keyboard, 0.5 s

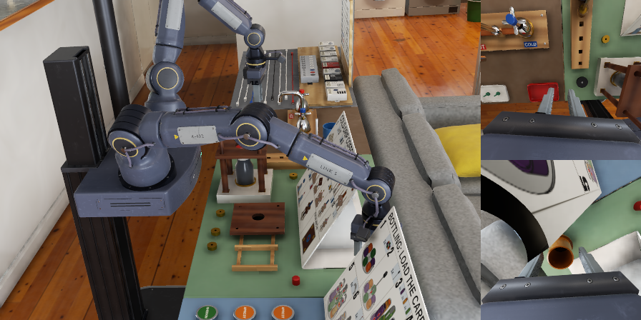R 267 874 1084, 0 100 0, -89 0 46, 70. L 12 710 1817, -1 100 0, -21 0 -98, 27. Base. Camera 933, -3 46 89, 100 7 0

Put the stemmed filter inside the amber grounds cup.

R> s1 x33
